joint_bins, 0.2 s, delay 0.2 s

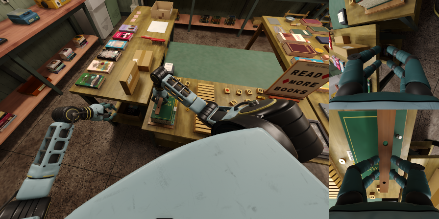R joints 22 19 -22 91 26 -104 -26, 479 -216 138, 0 0 -100, 66 75 0, 19, tips 19 -16 130, 19 20 130, -19 18 130, -19 -17 130. L joints 27 29 -37 95 -123 67 169, 525 74 188, 27 -54 -80, -63 52 -57, 11, tips 19 13 131, 19 -14 131, -19 -14 131, -19 14 131. Torso joints 916. Base. Head -30 60. Camera 112 -34 739, 43 -25 -87, -50 -87 0

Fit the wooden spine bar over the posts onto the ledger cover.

130 126 127 125 127 129 129 10 128 128 128 128 128 128 128 128 128 128 128 128 128 128 128 128 128 128 128 26 128 128 128 128 128 128 128 128 128 128 128 128 128 128 128 128 128 128
